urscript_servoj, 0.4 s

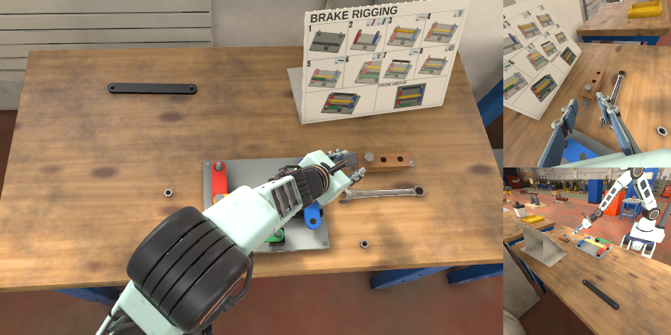R joints 59 35 5 110 -148 18 -28, 389 -575 970, 33 -70 -63, -90 -44 1, 44. Torso joints 363. Base. Camera 76 -222 1812, 38 -14 -91, -23 -97 5
servoj([1.0366, 0.6085, 0.0939, 1.9211, -2.5899, 0.3140, -0.4805])
rq_move(173)
set_torso([0.363])
set_base([0.000, 0.000, 0.0000])

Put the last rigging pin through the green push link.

servoj([1.3025, 0.8058, 0.3301, 1.6287, -2.6725, 0.1380, -0.7185])
